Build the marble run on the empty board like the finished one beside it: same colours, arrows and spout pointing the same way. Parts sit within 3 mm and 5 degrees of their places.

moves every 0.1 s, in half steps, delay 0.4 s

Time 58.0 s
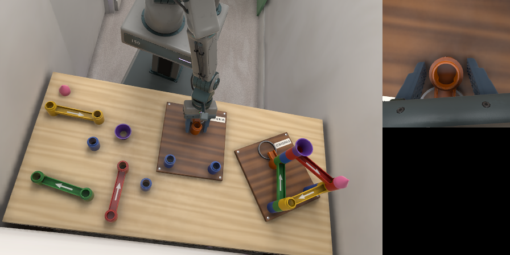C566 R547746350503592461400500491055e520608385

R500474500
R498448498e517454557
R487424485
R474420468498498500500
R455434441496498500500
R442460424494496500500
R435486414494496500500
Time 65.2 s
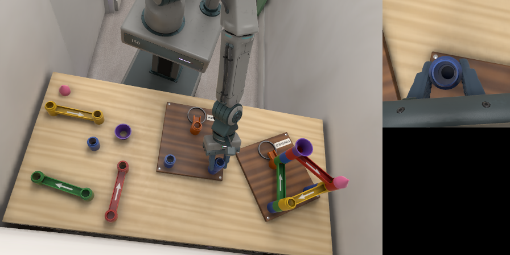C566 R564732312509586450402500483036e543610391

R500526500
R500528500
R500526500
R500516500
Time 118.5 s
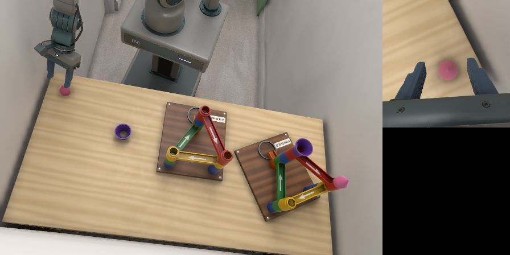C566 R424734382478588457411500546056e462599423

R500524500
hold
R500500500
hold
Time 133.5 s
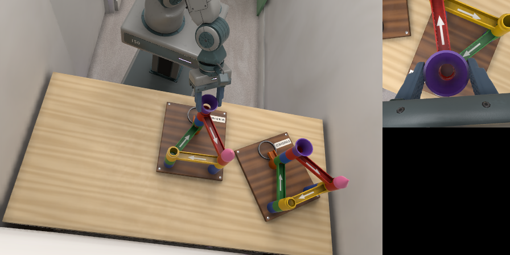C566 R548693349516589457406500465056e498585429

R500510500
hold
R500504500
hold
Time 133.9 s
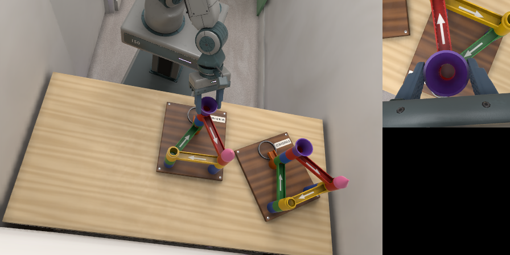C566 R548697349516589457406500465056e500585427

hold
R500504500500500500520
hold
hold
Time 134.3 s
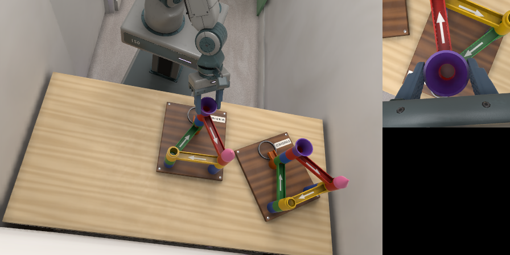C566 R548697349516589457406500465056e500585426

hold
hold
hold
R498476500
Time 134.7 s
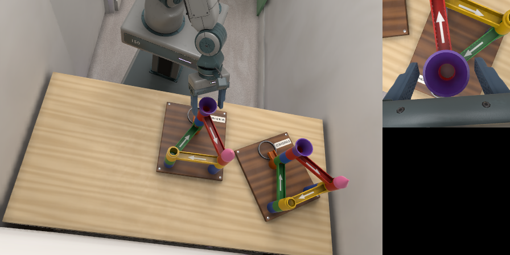C566 R548698349516589457406500465076e500585426

R498452500
R494440502
R492440504498500500500e460498536
R490440505496500498500e440504530
R477440513492500496500e412514533
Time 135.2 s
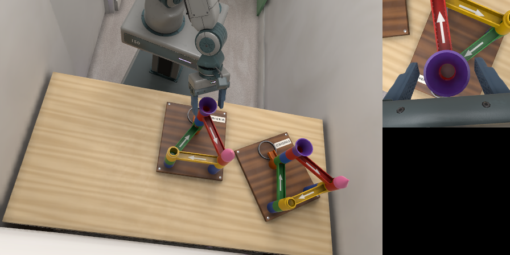C566 R548696349517589457407500464076e500585427

R465438518488500495500e399522544
R452436525482500493500
R444436531479500491500
R438438534477500491500
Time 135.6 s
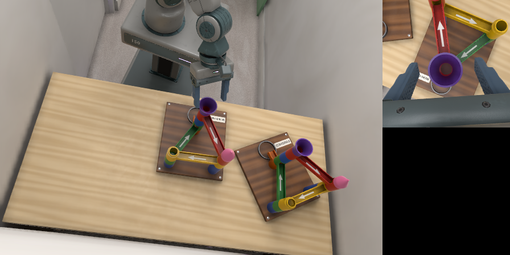C566 R547683350517588455406500465076e492584435

R434442536477500491500
R442450533478500493500e419558583
R456462525484500493500e444548567
R475478515490500495500e468532540
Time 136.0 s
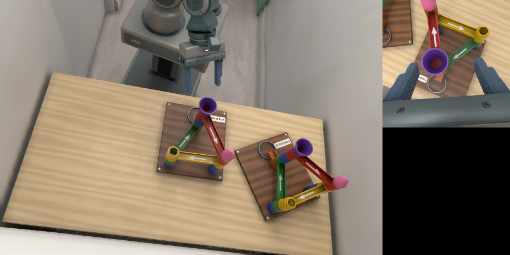C566 R537670355521581445406500465076e470591448

R490492505
hold
hold
hold
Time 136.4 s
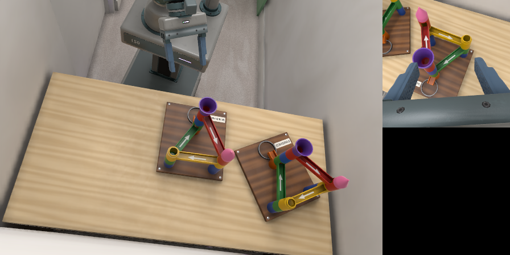C566 R525659362525570433406500465076e452602465

hold
hold
hold
hold
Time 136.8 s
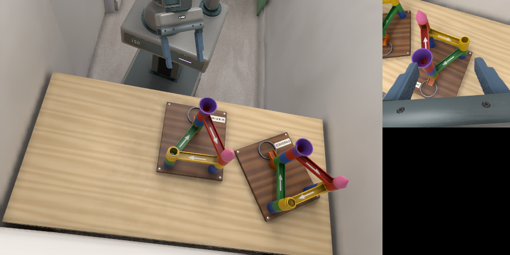C566 R524658363526569432406501465076e450604467

hold
hold
hold
hold
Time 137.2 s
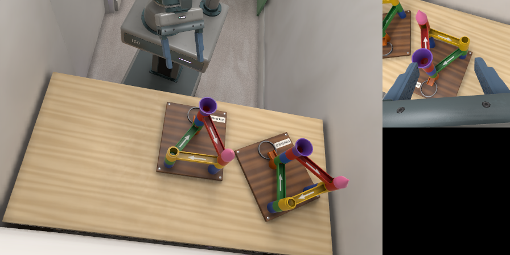C566 R524658363526569432406501465076e450604467

hold
hold
hold
hold
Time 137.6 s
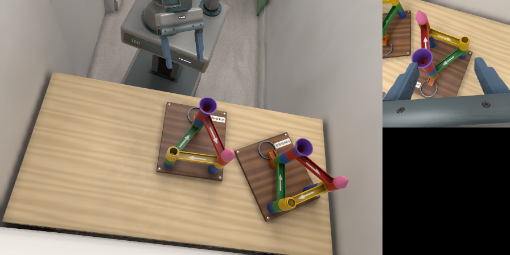C566 R524658363526569432406501465076e450604467

done
